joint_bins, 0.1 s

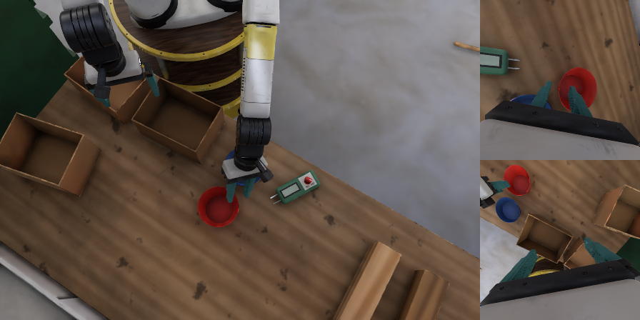R joints -6 12 -5 85 -8 83 2, 555 -201 322, 0 0 -100, 0 -100 0, 110. L joints -6 48 5 75 -3 35 17, 799 2 72, 36 -25 -90, 9 -95 30, 41. Camera 1032 -27 1161, -29 5 -95, 23 97 -2

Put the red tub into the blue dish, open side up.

128 128 128 128 128 128 128 255 128 131 128 126 128 128 128 95
